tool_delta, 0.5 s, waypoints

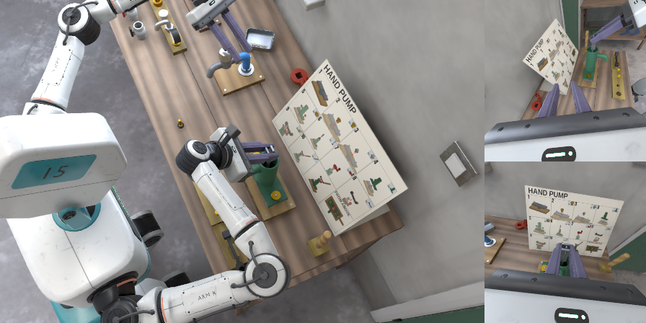R 85 1121 471, 71 63 31, 40 0 -91, 18. L 10 1083 752, 58 61 -55, -70 2 -71, 31. Base. Camera 1375, 1 93 37, 100 -1 0

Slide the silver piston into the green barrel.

R488500512500498500491 L500447533535503475500 B500500500
